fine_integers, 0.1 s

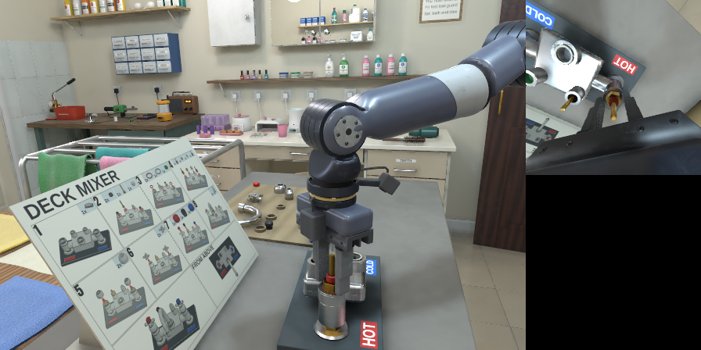R 558 410 104, 0 0 -100, -76 65 0, 35. Base. Camera 473 920 416, 33 -90 -28, -94 -33 -4
55840,40987,10405,13228,-28487,47,3489,0,0,0

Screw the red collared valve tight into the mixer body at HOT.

55837,40989,10336,14817,-27681,54,3489,-1,20,2
